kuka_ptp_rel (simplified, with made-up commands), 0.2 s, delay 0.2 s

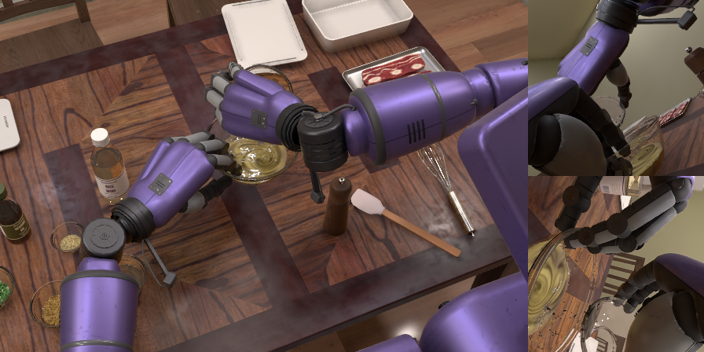R joints 84 -2 -95 84 14 -75 19, 887 163 170, 74 -43 -51, 50 87 -1, 126, tips 27 6 218, 37 158 219, 7 160 219, -22 155 213, -46 151 192. L joints 21 43 -18 95 120 -45 -74, 780 285 87, 37 -64 -67, -34 58 -74, 2, tips 26 -66 217, 37 -97 220, 7 -92 219, -22 -103 213, -48 -92 191. Torso joints 405. Camera -104 537 1306, 56 -21 -80, -35 -94 0

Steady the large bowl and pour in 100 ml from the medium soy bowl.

R: PTP_REL {A1 -0.34, A2 1.32, A3 3.69, A4 -1.96, A5 7.29, A6 3.33, A7 -2.55}
R: GRIP(111.2)
L: PTP_REL {A1 0.00, A2 -0.02, A3 0.02, A4 -0.05, A5 0.03, A6 -0.03, A7 -0.04}
L: GRIP(0.0)
L: SET_thumb({thumb_x 0.9, thumb_y -0.2, thumb_z -0.7})
